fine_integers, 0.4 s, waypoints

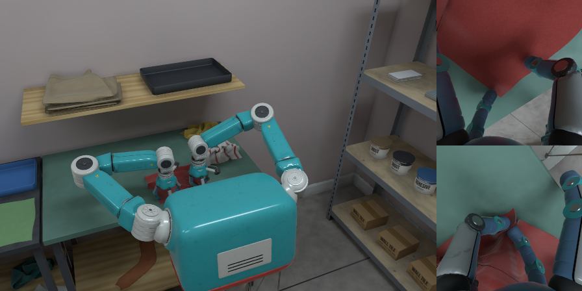R 376 1 816, 0 0 -100, -2 100 0, 0, tips 0 -8 120, 75 0 122, 0 5 119, -75 0 122. L 359 147 822, 12 -1 -99, 2 -100 1, 51, tips 0 32 123, 96 0 109, 0 -32 123, -93 0 111. Base. Camera -824 368 1858, 78 -30 -55, -35 -94 0
37639,73,81611,356,-31382,-67,20,0,-825,12023,7518,0,12162,0,534,11886,-7517,0,12178,35912,14749,82183,31274,331,1949,5135,0,3236,12308,9551,0,10926,0,-3239,12346,-9297,0,11149,0,0,0

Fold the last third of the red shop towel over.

37639,83,81583,357,-31380,-61,0,0,140,11426,7482,0,12177,0,-953,10889,-7590,0,12194,35905,14709,81854,31267,329,1936,5125,0,3247,12306,9553,0,10921,0,-3257,12341,-9580,0,10840,4,-2,5
